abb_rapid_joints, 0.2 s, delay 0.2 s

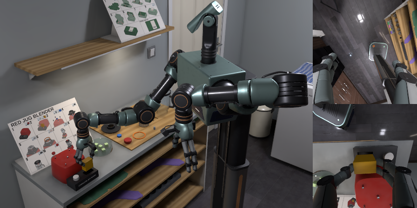R joints 36 -1 64 -1 -99 -30, 602 -224 116, 1 0 -100, 86 51 1, 43, tips 0 -30 145, 12 30 146, -12 30 146. L joints 13 121 139 -59 77 -48, 315 327 445, 0 0 -100, 0 -100 0, 126, tips 0 75 145, 12 -74 147, -12 -74 147. Torso joints 882. Base. Camera 725 1210 1158, -30 -84 -46, -94 34 -2
T_ROB_R: MoveAbsJ [35.6,-1.5,64.2,-1.2,-99.2,-30.0], vmax, fine, tool0;
T_ROB_R: g_MoveTo 43.0;
T_ROB_R: Set_thumb [0.0,-30.1,144.6];
T_ROB_R: Set_index [11.5,29.9,146.4];
T_ROB_R: Set_middle [-11.5,30.0,146.2];
T_ROB_L: MoveAbsJ [12.9,120.7,139.0,-59.4,76.8,-48.2], vmax, fine, tool0;
T_ROB_L: g_MoveTo 126.1;
T_ROB_L: Set_thumb [0.0,75.1,145.4];
T_ROB_L: Set_index [11.5,-74.1,146.5];
T_ROB_L: Set_middle [-11.5,-74.1,146.5];
Set_torso [882.0];
Set_base [0.0,0.0,0.0];

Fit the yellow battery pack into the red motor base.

T_ROB_R: MoveAbsJ [36.3,-1.9,61.3,-1.9,-97.7,-28.8], vmax, fine, tool0;
T_ROB_R: g_MoveTo 28.4;
T_ROB_R: Set_thumb [0.0,9.5,125.6];
T_ROB_R: Set_index [11.5,-4.1,133.5];
T_ROB_R: Set_middle [-11.5,-3.1,134.3];
T_ROB_L: MoveAbsJ [13.0,120.6,139.0,-59.5,76.9,-48.2], vmax, fine, tool0;
Set_base [0.0,0.3,0.0];
